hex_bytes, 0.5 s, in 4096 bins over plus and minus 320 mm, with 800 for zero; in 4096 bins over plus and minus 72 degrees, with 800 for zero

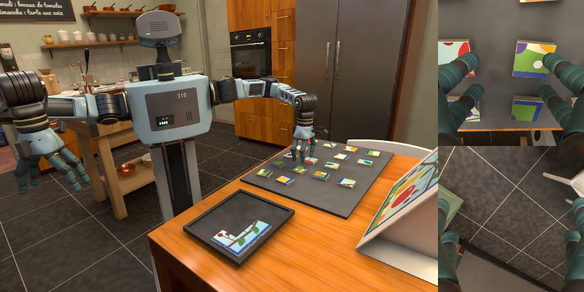R -407 265 526, 0 100 1, 100 0 -7, 112, tips 19 -66 131, 19 66 131, -19 66 131, -19 -66 131. L 309 454 976, -3 100 -3, -67 -4 -74, 59, tips 19 37 131, 19 -38 131, -19 -37 131, -19 37 131. Base. Camera 526, -3 36 93, 100 9 0

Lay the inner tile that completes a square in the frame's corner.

8018027FF8008008000008008008008008008008008008008008008007EF6DE83A82680A7FA796800800800800800800800800800800800800800800800
